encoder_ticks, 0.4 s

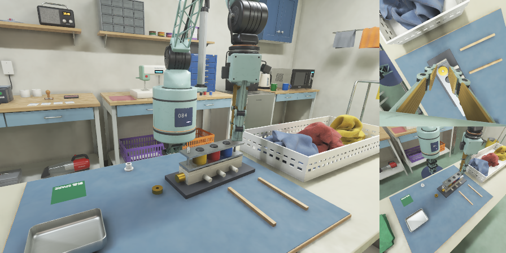R joints 10 39 109 0 31 112, 748 -130 147, 0 0 -100, 84 -54 0, 37. Torso joints 161. Base. Camera 1240 -587 354, -83 47 -29, 49 87 3
2165,2495,3292,2050,2404,3326,37,161,0,0,2048

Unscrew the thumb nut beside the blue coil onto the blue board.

2166,2495,3292,2057,2405,3699,25,161,0,0,2048
